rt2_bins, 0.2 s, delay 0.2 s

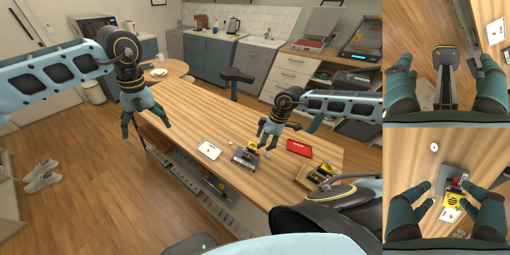R 356 -456 151, 0 -1 -100, -79 62 -1, 51, tips 18 -33 131, 19 34 131, -19 34 131, -19 -34 131. L 457 -2 312, 0 0 -100, 0 -100 0, 112, tips 19 66 131, 19 -66 131, -19 -66 131, -19 66 131. Base. Camera 129 -31 607, 66 -25 -71, -35 -94 0

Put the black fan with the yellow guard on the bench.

0 130 135 125 130 127 115 137 128 128 128 128 128 128 128 128 128 128 128 128 128 128 128 128 128 128 0 128 128 128 128 128 128 128 128 128 128 128 128 128 128 128
